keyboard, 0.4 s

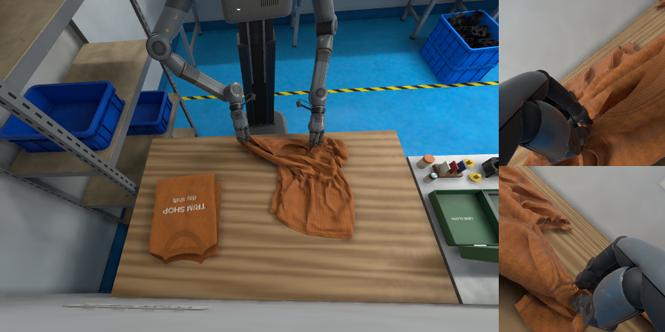R -89 887 641, 5 95 -31, 15 -32 -94, 0, tips 17 45 120, 25 59 125, 6 59 125, -13 52 121. L 225 911 612, -5 91 -42, 7 42 91, 0, tips 17 -48 120, 25 -60 125, 6 -59 125, -13 -52 121. Base. Camera 957, -7 87 48, 100 8 0

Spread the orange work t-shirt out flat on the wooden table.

R> a7 f3 w3 i1 L> a7 f7 w3 i1
